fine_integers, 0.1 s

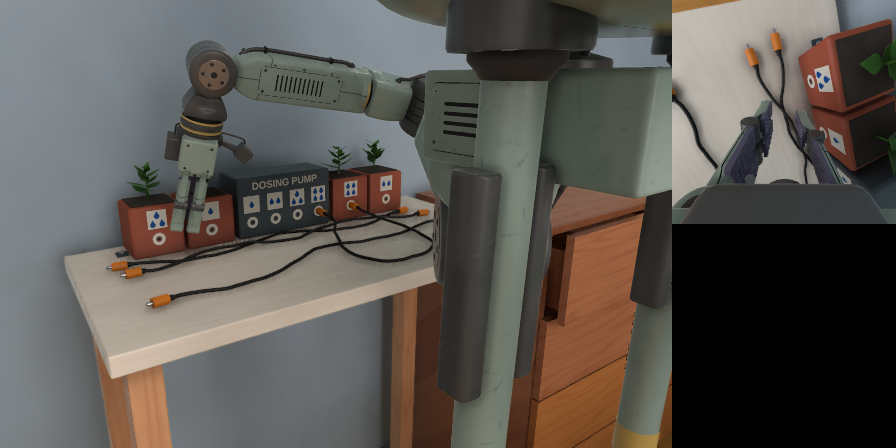R 694 187 87, 30 14 -94, 92 -31 25, 29. Base. Camera -136 432 315, 80 -52 -28, -55 -84 -1
69412,18656,8741,24384,18041,5107,2938,0,0,0

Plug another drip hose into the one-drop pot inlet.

69617,22460,7985,23505,20225,3834,2937,21,-3,1
